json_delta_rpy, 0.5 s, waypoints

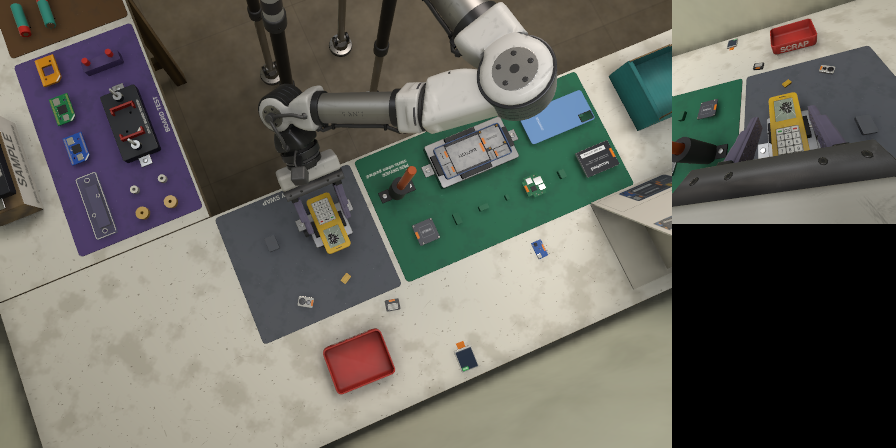R 621 -246 904, 82 -1 -58, -2 -100 -2, 66. Base. Camera 736 -293 1731, -12 7 -99, 41 91 1

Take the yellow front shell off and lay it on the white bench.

{"arm": {"position": {"x": 2.4, "y": -0.8, "z": -15.1}, "rotation": {"roll": 0.0, "pitch": 0.0, "yaw": -0.1}}, "base": {"forward": 0.5, "left": 0.3, "turn_left": 0.0}}
